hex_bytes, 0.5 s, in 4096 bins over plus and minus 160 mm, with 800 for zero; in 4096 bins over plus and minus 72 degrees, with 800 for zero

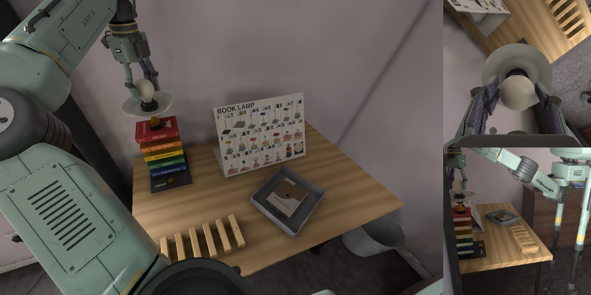R -238 243 505, 0 100 0, -36 0 -93, 68. Base. Head -20 44. Camera 623, 0 70 72, 100 0 0

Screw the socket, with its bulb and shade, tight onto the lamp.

7FF7FD8027FD7FF15F6EB800800800800800
